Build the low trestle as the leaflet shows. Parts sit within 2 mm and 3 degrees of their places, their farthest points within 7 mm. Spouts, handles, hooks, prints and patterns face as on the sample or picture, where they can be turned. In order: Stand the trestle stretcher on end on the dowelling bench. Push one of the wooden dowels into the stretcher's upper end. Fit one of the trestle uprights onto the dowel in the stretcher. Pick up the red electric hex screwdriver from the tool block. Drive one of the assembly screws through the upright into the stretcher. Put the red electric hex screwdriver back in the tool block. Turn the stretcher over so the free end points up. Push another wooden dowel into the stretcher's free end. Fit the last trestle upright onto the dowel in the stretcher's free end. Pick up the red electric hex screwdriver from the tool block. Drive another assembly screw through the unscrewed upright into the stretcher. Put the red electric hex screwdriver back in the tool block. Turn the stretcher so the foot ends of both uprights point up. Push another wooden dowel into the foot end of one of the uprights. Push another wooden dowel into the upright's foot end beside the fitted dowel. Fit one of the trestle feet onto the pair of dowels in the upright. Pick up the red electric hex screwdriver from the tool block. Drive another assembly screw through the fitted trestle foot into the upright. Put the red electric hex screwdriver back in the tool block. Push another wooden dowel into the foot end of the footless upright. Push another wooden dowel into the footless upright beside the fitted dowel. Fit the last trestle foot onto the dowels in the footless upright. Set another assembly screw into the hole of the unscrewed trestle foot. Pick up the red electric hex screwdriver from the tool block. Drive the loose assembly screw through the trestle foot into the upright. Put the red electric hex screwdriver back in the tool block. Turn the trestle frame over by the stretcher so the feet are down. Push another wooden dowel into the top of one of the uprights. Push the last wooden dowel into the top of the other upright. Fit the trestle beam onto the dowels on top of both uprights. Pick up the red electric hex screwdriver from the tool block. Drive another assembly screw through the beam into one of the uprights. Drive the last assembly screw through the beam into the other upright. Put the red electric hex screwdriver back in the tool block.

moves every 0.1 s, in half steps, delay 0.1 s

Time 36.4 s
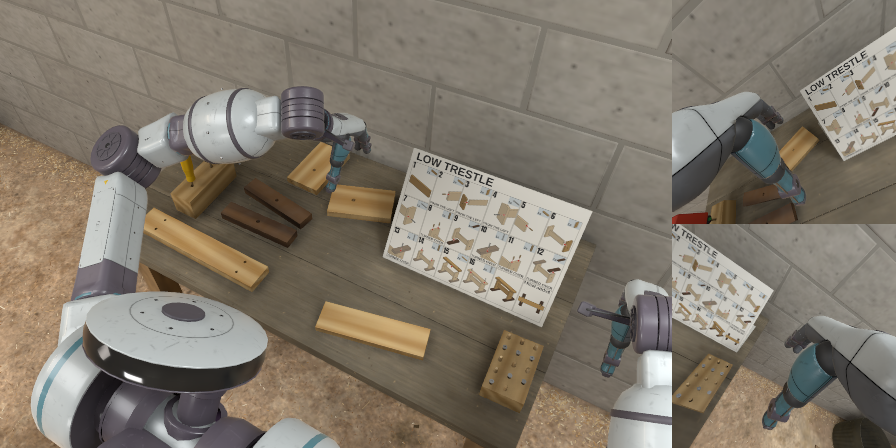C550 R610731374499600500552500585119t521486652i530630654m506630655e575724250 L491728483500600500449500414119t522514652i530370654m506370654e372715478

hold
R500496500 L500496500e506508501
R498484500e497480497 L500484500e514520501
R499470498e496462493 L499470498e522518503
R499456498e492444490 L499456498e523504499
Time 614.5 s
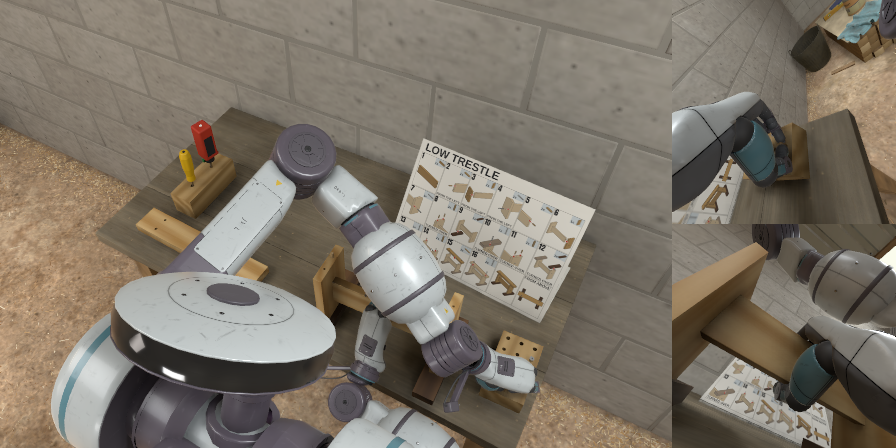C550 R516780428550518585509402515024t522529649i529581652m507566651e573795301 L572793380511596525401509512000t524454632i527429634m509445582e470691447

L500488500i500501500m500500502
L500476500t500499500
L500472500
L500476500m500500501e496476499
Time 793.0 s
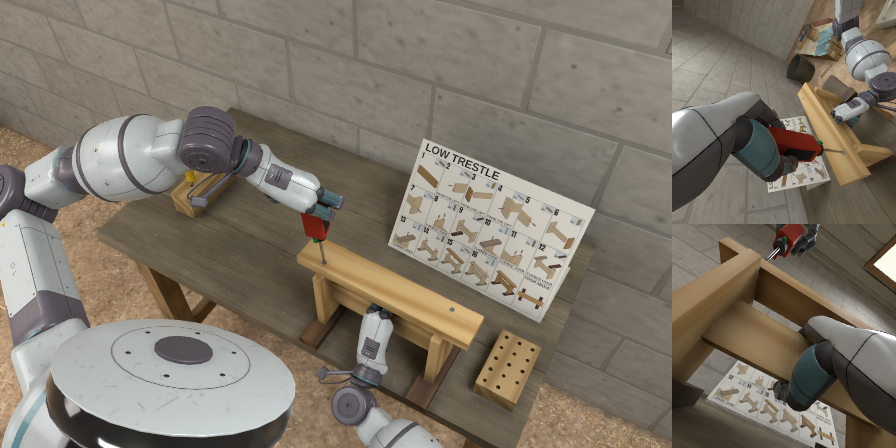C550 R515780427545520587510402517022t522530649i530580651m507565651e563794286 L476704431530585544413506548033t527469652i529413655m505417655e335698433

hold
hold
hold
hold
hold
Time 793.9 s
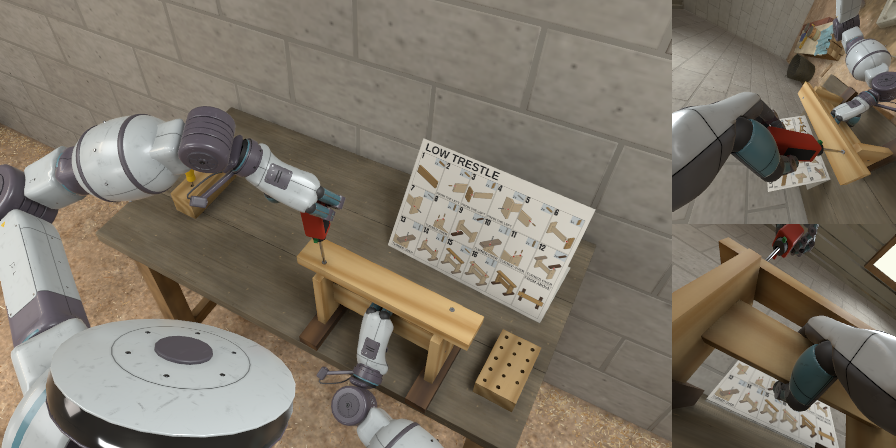C550 R515780427545520587510402517022t522530649i530580651m507565651e563794286 L476704431529585544412506548033t528469652i529413655m505417655e335698433

hold
hold
hold
L500518498
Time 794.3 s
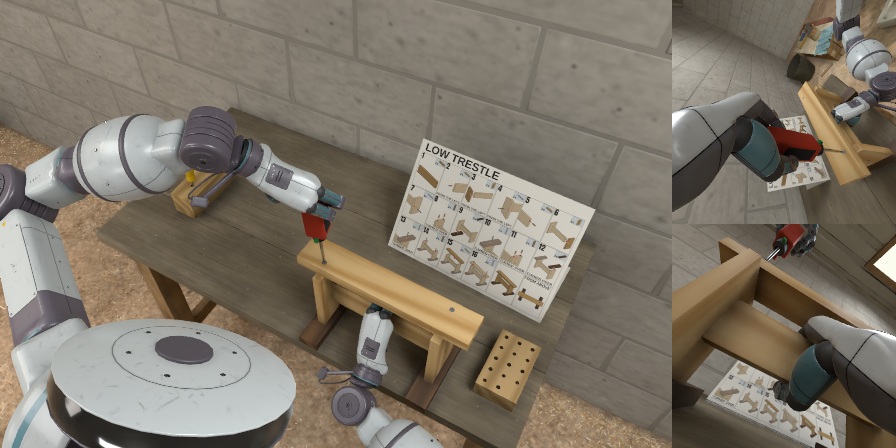C550 R515780427545520587510402517022t522530649i530580651m507565651e563794286 L476704431529585544412505548033t528469652i529413655m505417655e335698433

hold
hold
hold
hold
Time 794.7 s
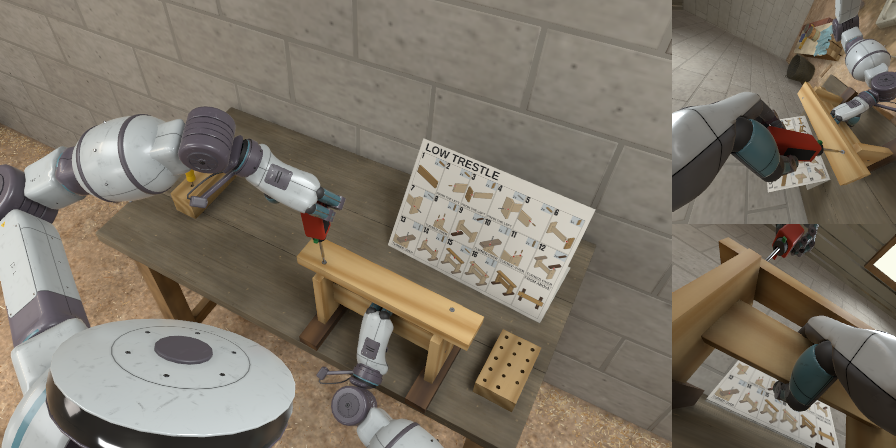C550 R515780427545520587510402517022t522530649i530580651m506565651e563794286 L476704431530585544413506548033t527469652i529413655m505417655e335698433

hold
hold
Rt504541486m500493497 L502516499
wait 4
Rm500494498
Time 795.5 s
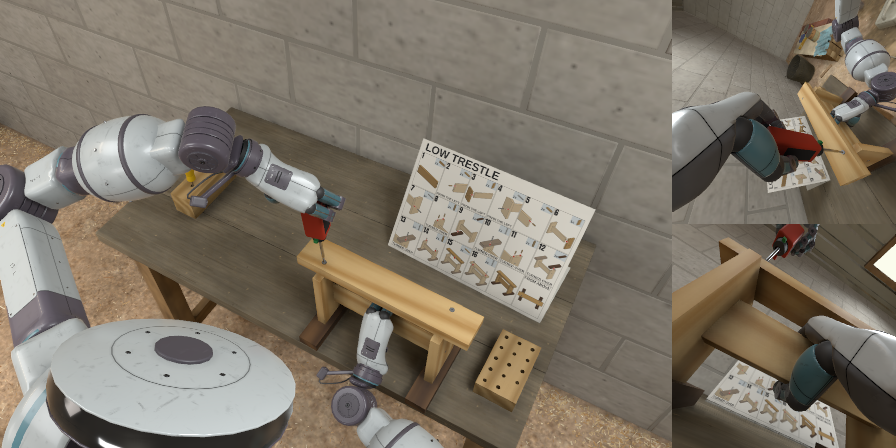C550 R515780427545520587510402517021t522530649i530580651m506565650e563794286 L476704431530585544413506548033t528469652i529413655m505417655e335698433

hold
hold
L502516499
hold
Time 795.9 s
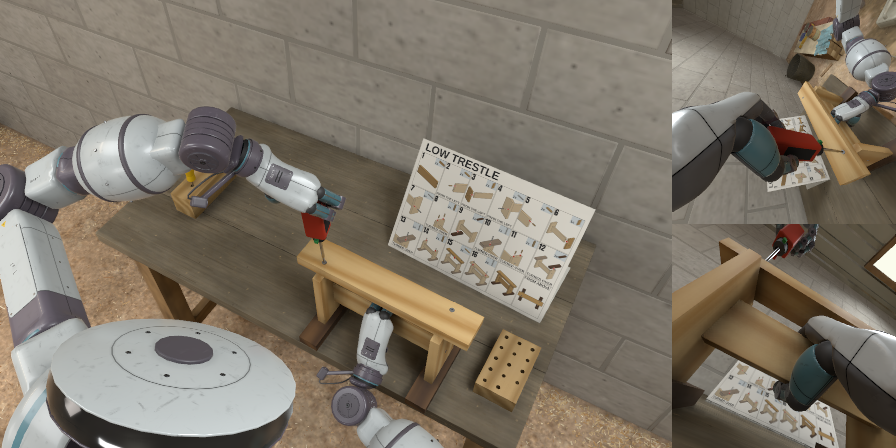C550 R515780427545520587510402517022t522530649i530580651m506565651e563794286 L476704431529585544412505548033t529469652i529413655m505417655e335698433

hold
hold
hold
hold
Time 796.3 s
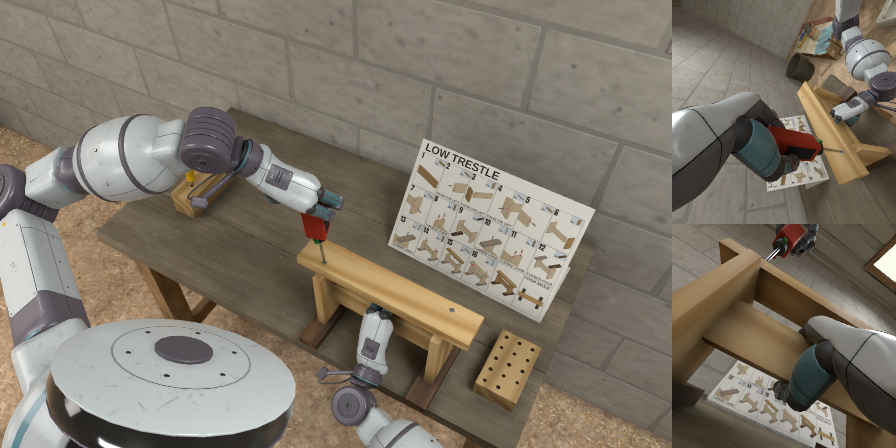C550 R515780427545520587510402517022t522530649i530580651m506565651e563794286 L476704431529585544412505548033t528469652i529413655m505417655e335698433

hold
hold
hold
L502514500
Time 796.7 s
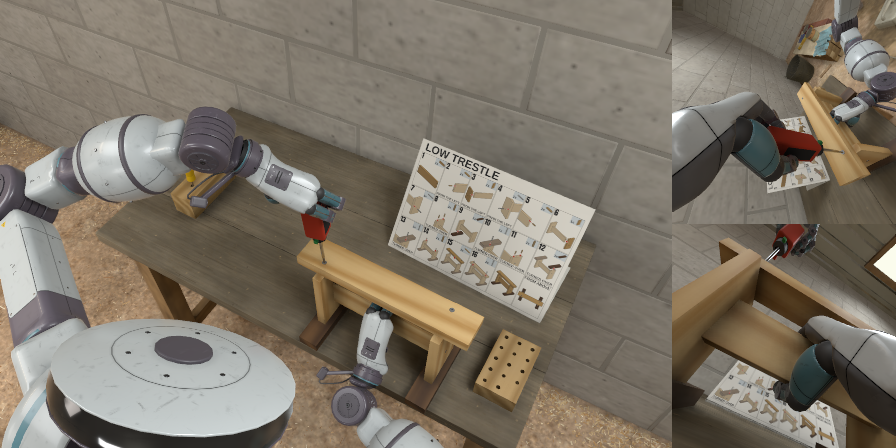C550 R515780427545520587510402517022t522530649i530580651m506565651e563794286 L476704431530585544413505549033t528469652i529413655m505417655e335698433

L502516500
hold
hold
hold
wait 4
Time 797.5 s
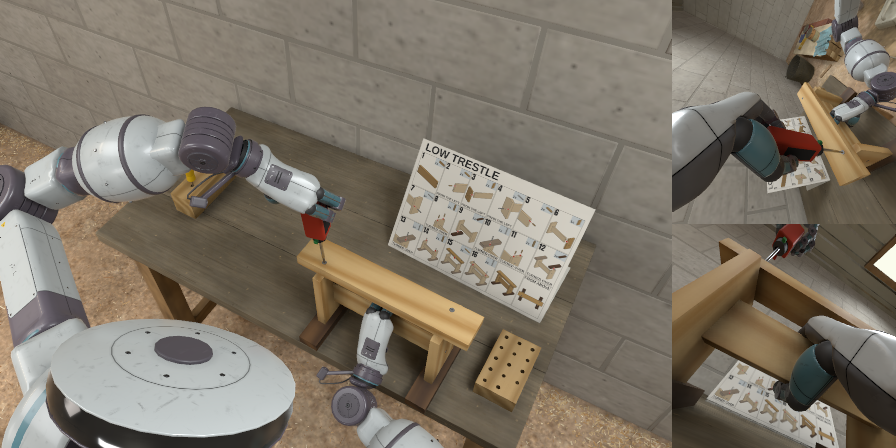C550 R515780427545520587510402517022t522530649i530580651m506565651e563794286 L476704431530585544413506549033t528469652i529413655m505417655e335698433

hold
hold
hold
hold
L502518500
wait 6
Rt503541486m501494498
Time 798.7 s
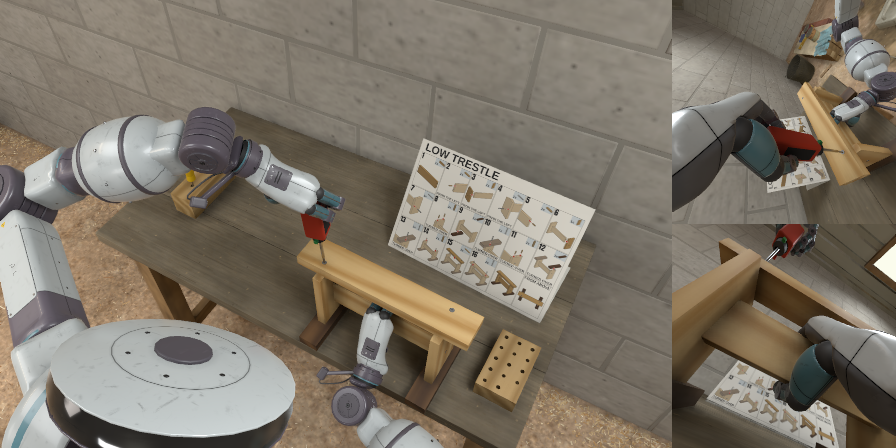C550 R515780427545520587510402517021t521530649i530580651m506565651e563794286 L476704431530585544413506548033t528469652i529413655m505417655e335698433

hold
hold
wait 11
L504508499498502500500
L504502499498498500500
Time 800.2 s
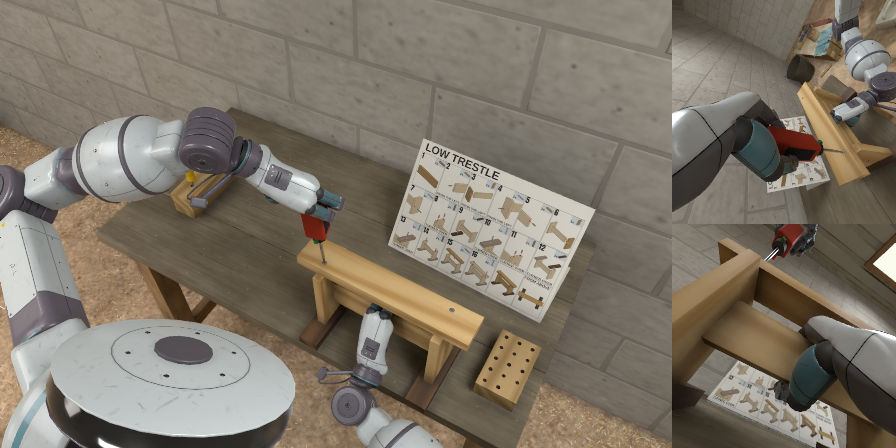C550 R515780427545520587510402517022t521530649i530580651m506565651e563794286 L476704431529585544412506547033t528469652i529413655m506417655e335698433

L502500499498494500500
L503500497498488500500
L503500497500488498500
L500500498500490498500
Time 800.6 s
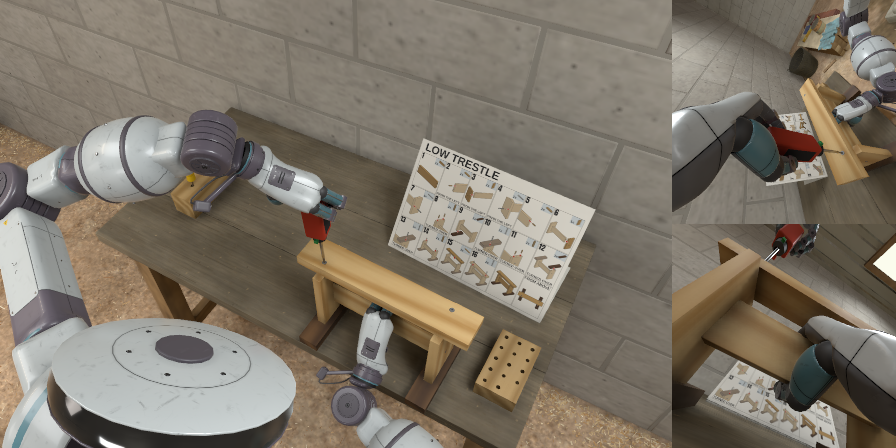C550 R515780427545520587510402517021t521530649i530580651m506565651e563794286 L477704431525585546408506540034t527469653i530414655m506417655e336697433

hold
L500502498500500498500
L503502497
hold
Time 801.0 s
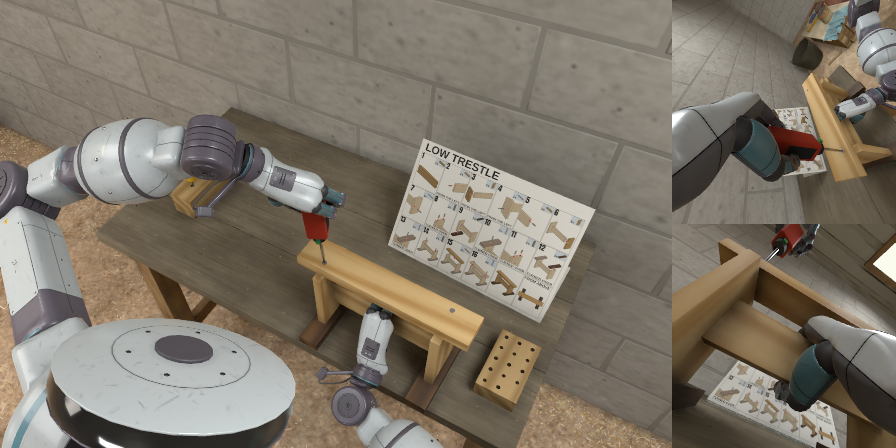C550 R515780427545520587510402517022t521530649i530580651m506565651e563794286 L476704431522585547406505535033t531469652i529413656m506418655e337696434

L503502497499506498500t495462486
L500502498
hold
hold
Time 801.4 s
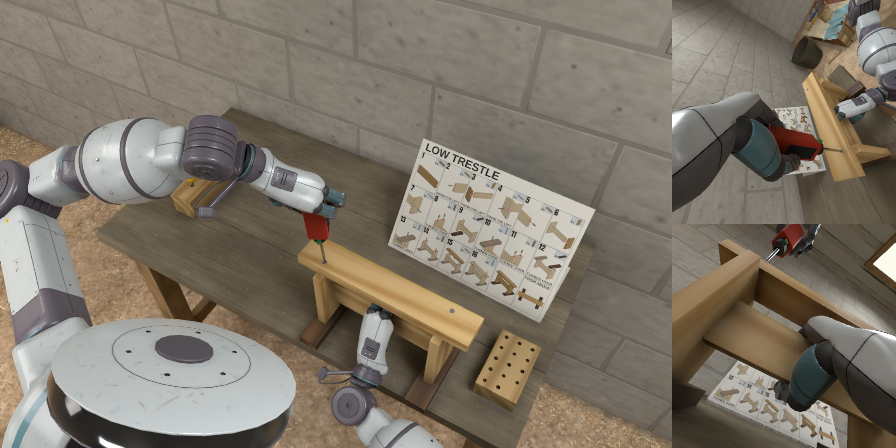C550 R515780427545520587510402517022t521530649i530580651m506565651e563794286 L476704431522585547406504535033t532469652i529412656m506418655e337696434

Lt493462486
hold
Lt490464487i501535488
hold
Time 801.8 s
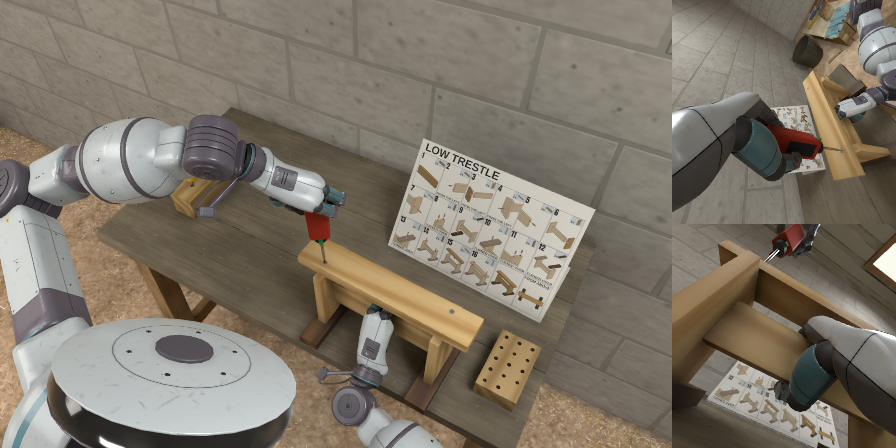C550 R515780427545520587510402517022t521531649i530580651m506566651e563794286 L476704431520586548406504533032t535467651i528411656m506418655e338696434

Lt487464488
hold
hold
L501500494499506496500t486464487
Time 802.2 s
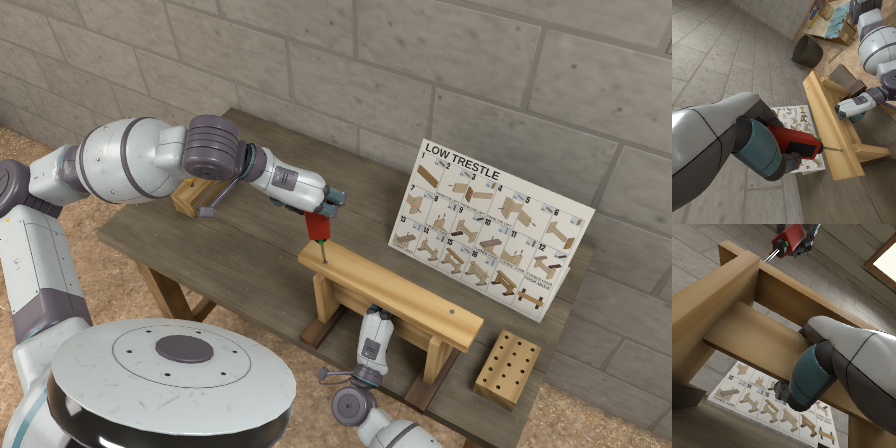C550 R515780427545520587510402517022t521531649i530580651m506566651e563794286 L476704431521586547406504534032t535467651i528411656m506418655e338696434

L501498494499502496500
Rt505540486i500486497m500493498 L503498495499498496500
L501498494499496496500t486464487
L501498494501494496500
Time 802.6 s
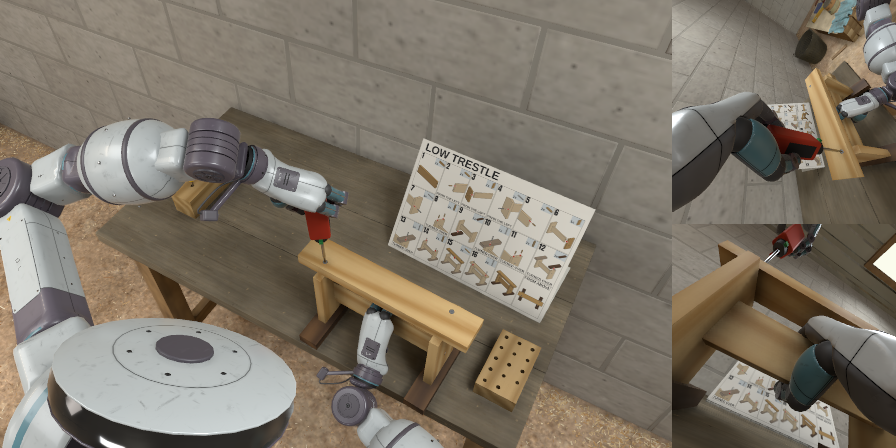C550 R515780427545520587510402517022t521531649i530580651m506566652e563794286 L476704431518586548404505527033t532468652i528411656m506417655e339696435

L501496494501494496500
L501496494501494496500e500490498
L501496496500492498500
L499496496500492498500
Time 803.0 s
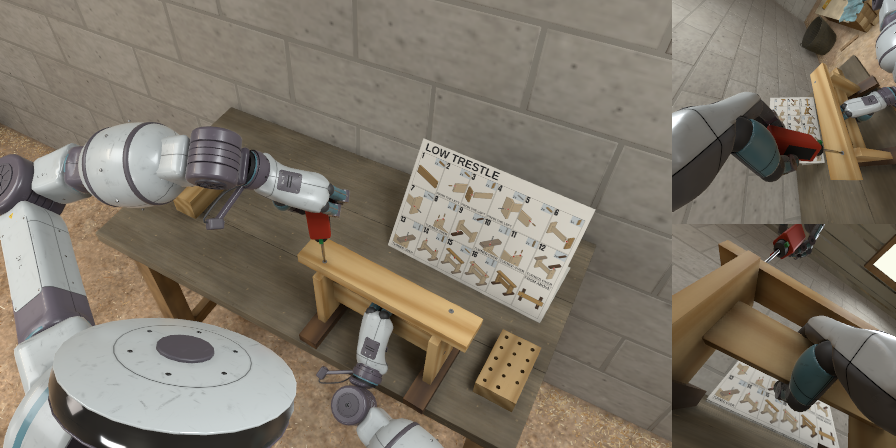C550 R515780427545520587510402517022t521531649i530580651m506566652e563795286 L477704431514585550402505518034t528469652i529412656m506417655e340694435

L501496496500492498500
L501496496500492498500
L499496496500494500500
Lt493461486i500531489
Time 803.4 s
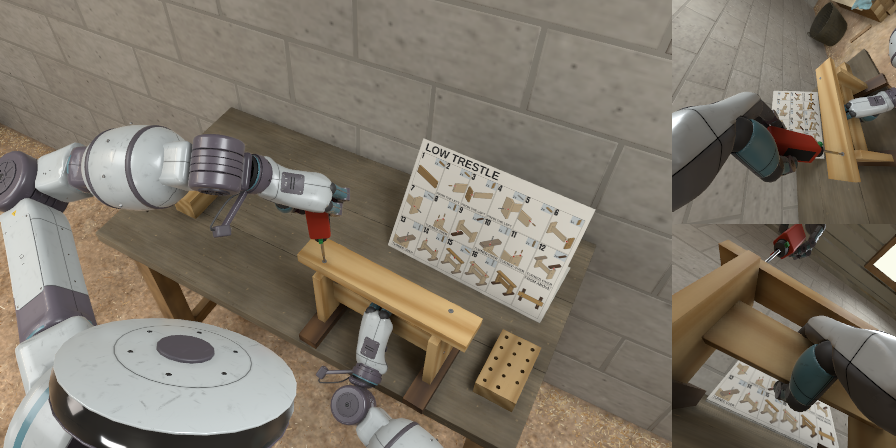C550 R515780427545520587510402517022t522531649i530580651m506566652e563795286 L477704430510586551401506509034t525470653i530414655m506417655e342693436

hold
hold
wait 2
L501496496502498500500t495462486i500529490m501514494
L501496496502494500500t494466488i500527491m501512495
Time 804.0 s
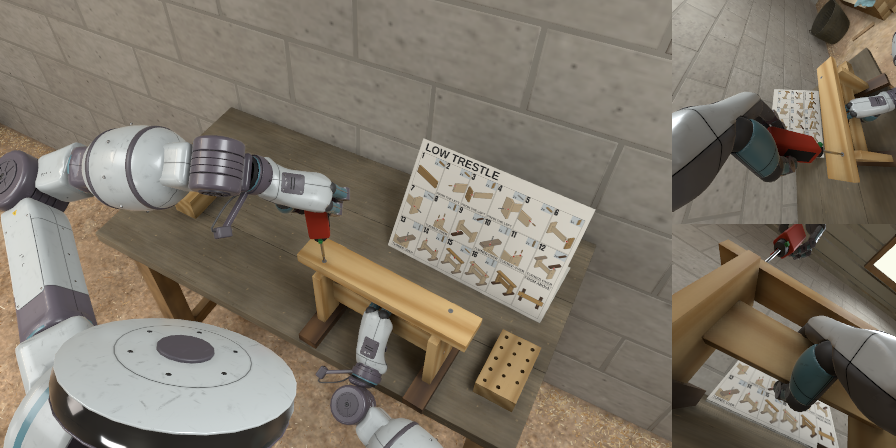C550 R515780427546520587510402517022t522531649i530580651m506566652e563795286 L477704430510585551401506508034t525470653i530414655m506417655e343693436

L501496496500492500500t494468490i499525492
Rt504540487m501492496 L501496496500490502500t495470491i499523493m501511496
L499496498501488502500t496471491
L500496498502488500500i500521494m500510497
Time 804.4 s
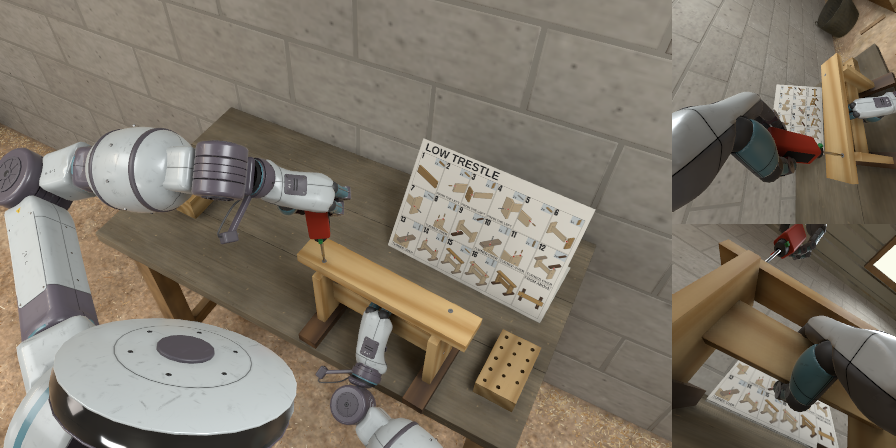C550 R515780427546520587510402517022t522531649i530580651m506565651e563795286 L477704430505586551400506500035t522471653i530415655m506417654e346692438

L499492498t498471491i499520494
L499486498501498502500t500471492i499519495m500509497
L498482500
L500484498t504472492
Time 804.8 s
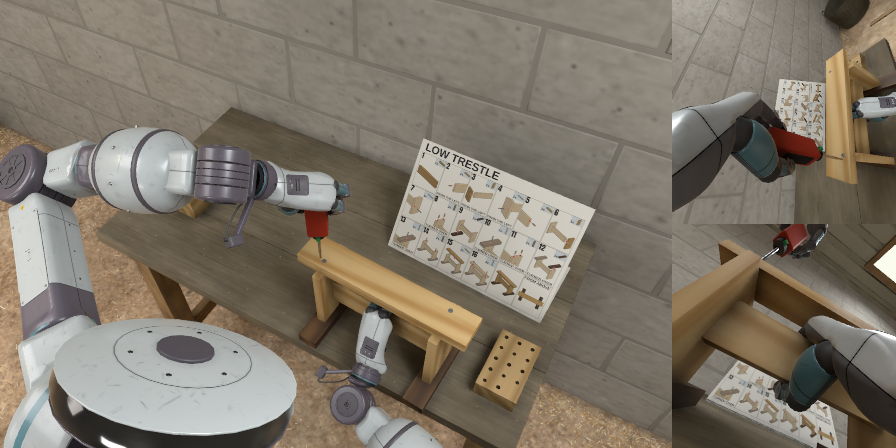C550 R515780427546520587510402517021t522531649i530580651m506565650e563795286 L477703430503585552400506495034t519471653i531416655m505417654e347690438

hold
Lt506472492
L500496500
hold
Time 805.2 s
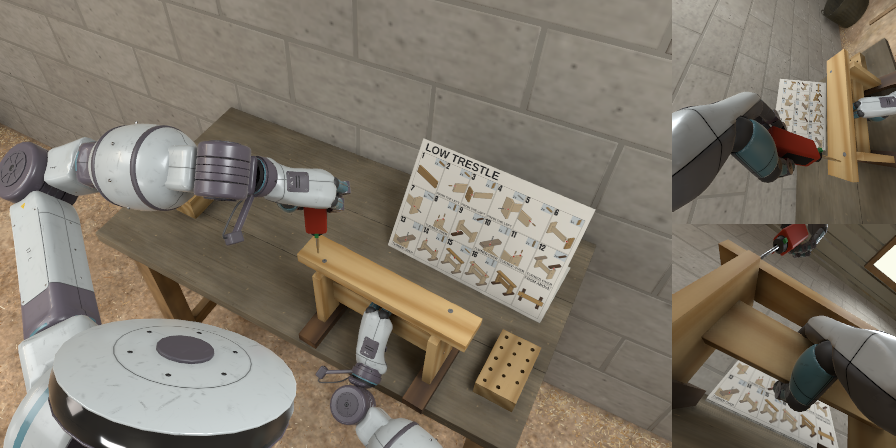C550 R515780427546520587510402517021t522531649i530580651m506565650e563795286 L477701430503585552400506495034t520471653i531416655m505418654e348690439

Lt506471492m501508497
hold
hold
L500480502500498500500
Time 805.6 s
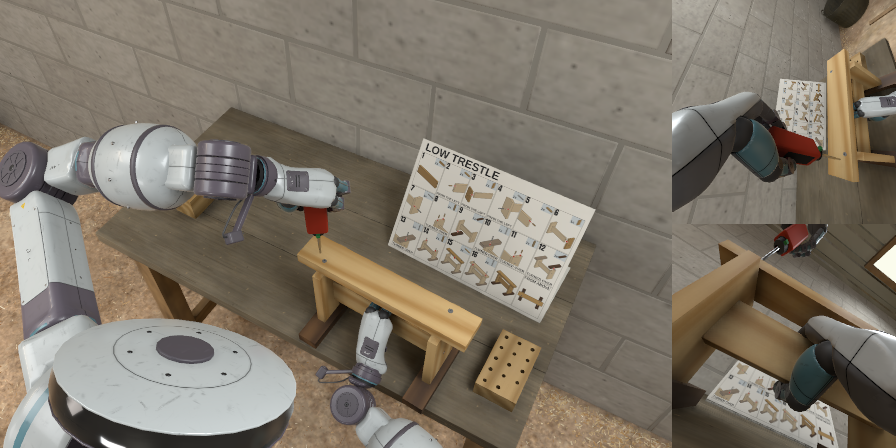C550 R515780427546520587510402517021t522531649i530580651m506565650e563795286 L477701430503585552400506495034t523471653i531415655m506418654e348690439

L493464511t505471491i498519494
L475478535498492500500e468494486
L454506565498486500500e444510474
L442520581499484498500t504472492i499520494m500507498e431526469
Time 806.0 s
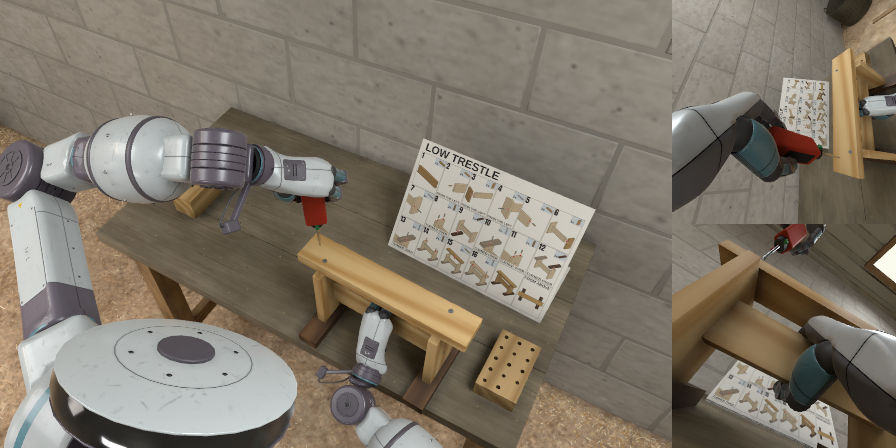C550 R515780427546520587510402517021t522531649i530580651m506565650e563796286 L473697435500586552401506491034t525471653i530414655m506418654e342689436

L439522584497484497500e434526466
Rm500494499 L441522584498482500500e440522469
L443524583498482500500e448522469
L443522583499482498500e452518468
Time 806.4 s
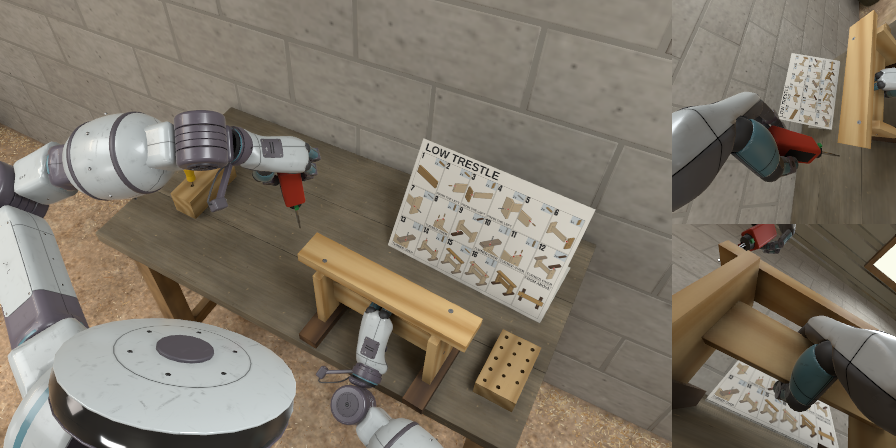C550 R515780427546520587510402518022t522531649i530580651m506566651e563795286 L460703454495587550403507478034t526471653i530414655m505419654e329695429

Rm500492497 L441522583499484498500
L441524583498484500500
L441524583498482500500
L443522583500482498500t504472492m501506498
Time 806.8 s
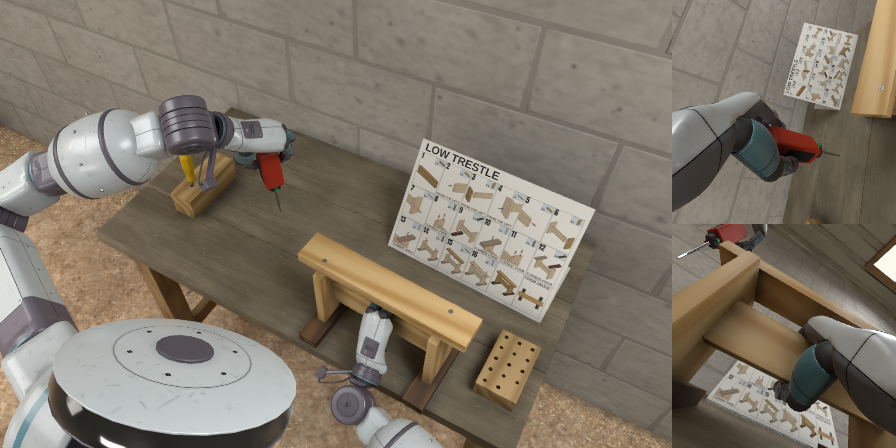C550 R515780427546520587510402518022t522531649i530580651m505566652e563795286 L446708472490588547406507466034t527471653i530414655m505419654e320698423

L443522583500484498500
L443522583499484498500
L441522583498482500500e481502485
L443522583498482500500
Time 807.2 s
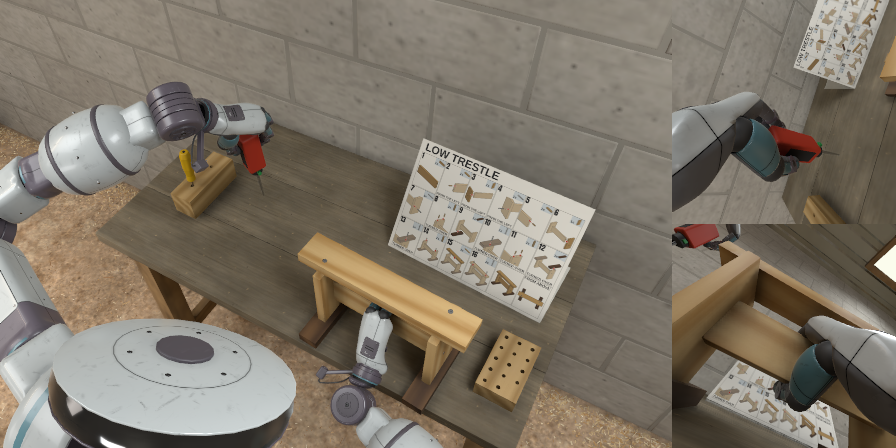C550 R515780427546520587510402518022t522531649i530580651m505566652e563795286 L431715493485589543412508452033t528471653i530414655m506420654e316700419

L443522583499482498500
L443524583499484498500
L443522583500484498500
L443522583500484500500
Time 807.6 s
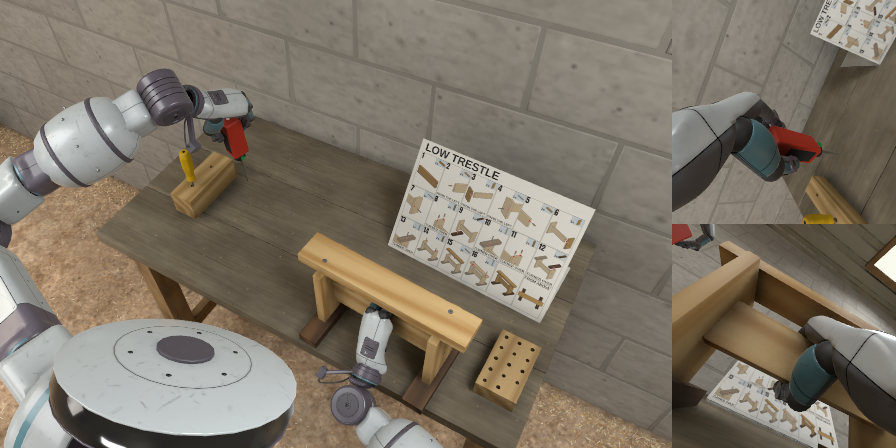C550 R515780427546520587510402518022t522531649i530580651m505566652e563795286 L420719509481590540418508443033t528471653i530414655m506420654e315702418

L443522583500482500500e505500505
L443522583499482498500
L445520583499484498500
L445522585500484500500
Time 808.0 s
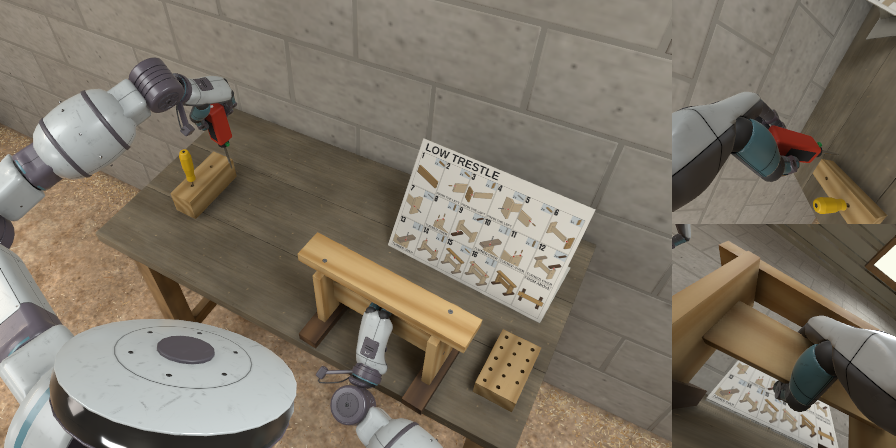C550 R515780427546520587510402518022t522531649i530580651m505566652e563795286 L407725527477591536427508432033t529471653i530414655m506420654e317703420

L445524582500484500500
L455528567500486498500
L468530548500490498500
L484532525
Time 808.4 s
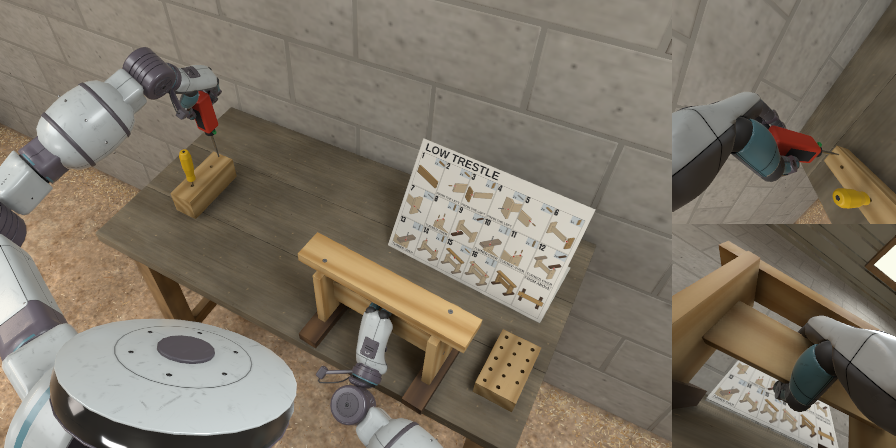C550 R515780427546520587510402518022t522531649i530580651m505566652e563795286 L395731543474591532435508425033t529471653i530414655m506420654e320705423

L499528506502498500500e500502500
Rm501491496 L502516499e497498497
Le497496497
hold
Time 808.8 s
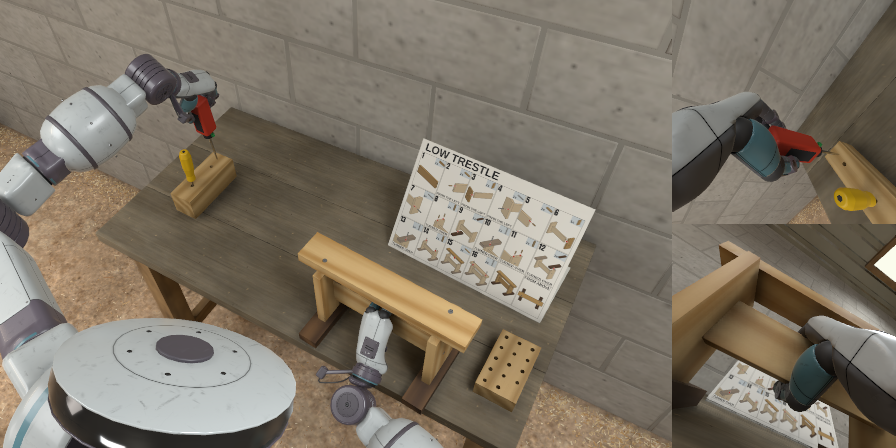C550 R515780427546520587510402518021t522531649i530580651m505565651e563795286 L394737545473591532436508423033t529471653i530414655m506420654e320705422

Lt501471491m500504498
hold
hold
hold
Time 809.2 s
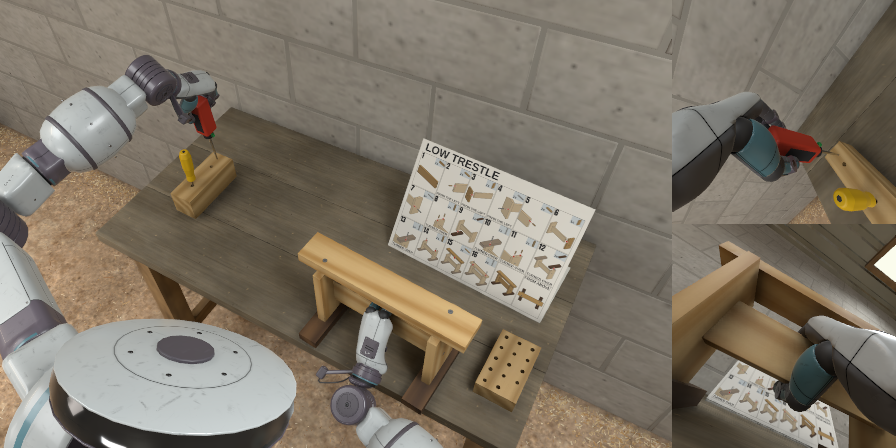C550 R515780427546520587510402518021t522531649i530580651m505565651e563795286 L394737545474591532436508424033t528470653i530414655m505419654e320705422

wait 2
L498500500498500501500
L494504499
L492504498497500503500
L490504498497500503500
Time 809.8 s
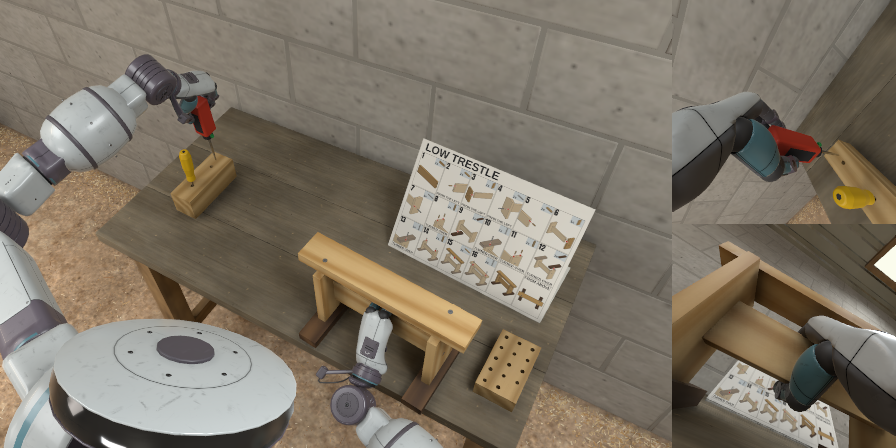C550 R515780427546520587510402518021t522531649i530580651m505565651e563795286 L393737545473591531436507424033t528470653i530414655m505419654e320705422

L492504498497500503500
L492506498
L497508497498500501500
L499506498
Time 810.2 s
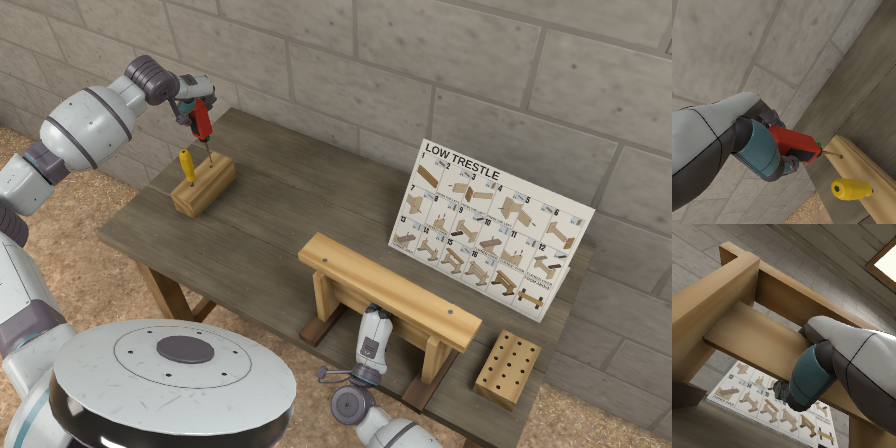C550 R515780427546520587510402518021t522531649i530580651m505565651e563795286 L391739545471591529436504423033t528470653i530414655m505419654e320705422

L500502500
hold
hold
hold
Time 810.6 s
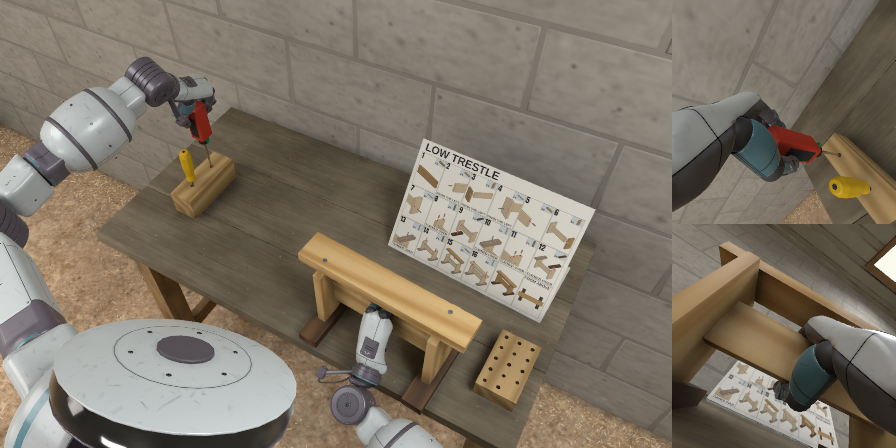C550 R515780427546520587510402518021t522531649i530580651m506565651e563795286 L391740545470591528436503423033t528470653i530414655m505419654e320705422

hold
hold
Rt503540487m501493497
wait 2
L500502498
L500506498
L500508498
L500508500
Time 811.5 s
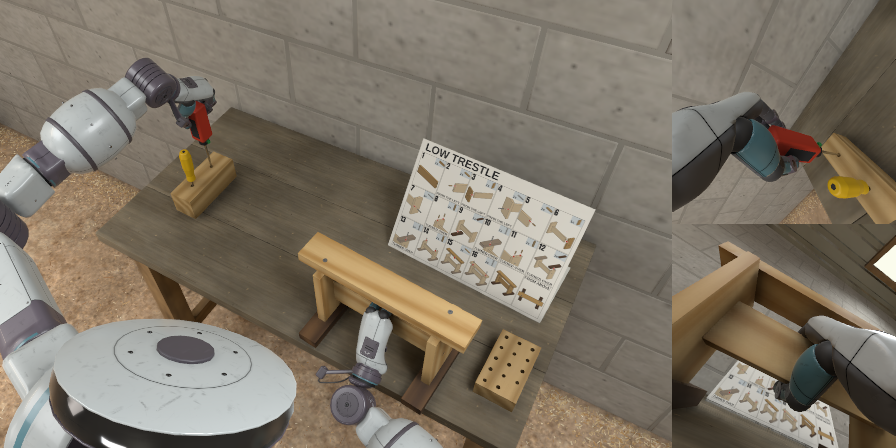C550 R515780427546520587510402518021t522531649i530580651m506565651e563795286 L391741545470591528436503423033t528470653i530414655m505419654e320705422

L500508500
L500506500
L500504498
hold
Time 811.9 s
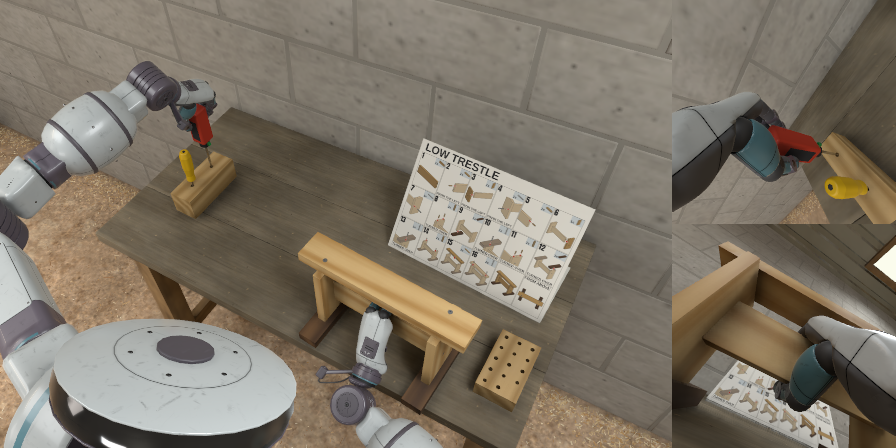C550 R515780427546520587510402518021t522531649i530580651m506565651e563795286 L391743545470591529436503423033t528470653i530414655m505419654e320706422

hold
hold
L500506500
L500518500
L500536498
